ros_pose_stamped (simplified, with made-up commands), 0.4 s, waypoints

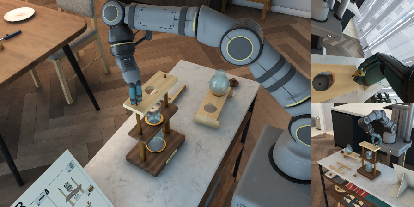R 489 133 320, 0 0 -100, -68 73 0, 17, tips 13 23 104, 18 52 105, 3 52 105. Base. Camera 117 589 843, 41 -60 -69, -85 -52 -5
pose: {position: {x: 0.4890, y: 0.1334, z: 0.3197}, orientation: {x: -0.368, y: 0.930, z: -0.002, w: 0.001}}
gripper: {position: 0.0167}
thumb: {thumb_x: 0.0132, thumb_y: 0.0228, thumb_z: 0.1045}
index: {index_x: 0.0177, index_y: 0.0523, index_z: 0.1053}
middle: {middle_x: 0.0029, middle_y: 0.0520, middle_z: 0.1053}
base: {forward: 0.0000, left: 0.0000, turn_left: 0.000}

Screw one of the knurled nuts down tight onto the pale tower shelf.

pose: {position: {x: 0.4895, y: 0.1319, z: 0.3172}, orientation: {x: -0.367, y: 0.930, z: -0.002, w: -0.001}}
gripper: {position: 0.0018}
thumb: {thumb_x: 0.0142, thumb_y: 0.0377, thumb_z: 0.0995}
index: {index_x: 0.0171, index_y: 0.0434, index_z: 0.1024}
middle: {middle_x: 0.0033, middle_y: 0.0462, middle_z: 0.1025}
base: {forward: 0.0001, left: -0.0002, turn_left: 0.000}
